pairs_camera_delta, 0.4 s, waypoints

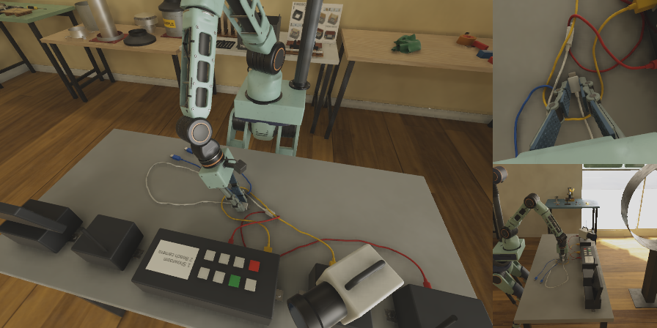R -20 118 686, 37 71 61, -22 70 -68, 20. Base. Camera 1398, 0 -70 -72

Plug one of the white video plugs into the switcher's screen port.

position x=-9 y=-17 z=-20 rotation rx=+0.4 ry=+5.0 rz=+5.0 grip=-20 | base forward=+0 left=+0 turn_left=+0.0
